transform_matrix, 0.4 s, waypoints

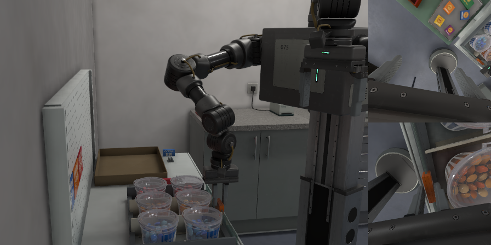R 411 -60 66, 0 0 -100, 90 -43 0, 20. L 505 382 471, 0 0 -100, 0 -100 0, 110. Base. Camera 1192 850 610, -56 -80 -22, -82 57 1
right matrix: 0.427 0.904 -0.004 0.411 0.904 -0.427 -0.004 -0.060 -0.006 -0.002 -1.000 0.066; gripper: 0.020
left matrix: 1.000 0.000 -0.001 0.505 0.000 -1.000 -0.001 0.382 -0.001 0.001 -1.000 0.471; gripper: 0.110
base: 0.000 0.000 0.000

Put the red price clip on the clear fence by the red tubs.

right matrix: 0.634 0.773 -0.001 0.411 0.773 -0.634 -0.003 -0.086 -0.003 0.001 -1.000 0.130
left matrix: 1.000 0.000 0.000 0.505 0.000 -1.000 -0.001 0.382 0.000 0.001 -1.000 0.471
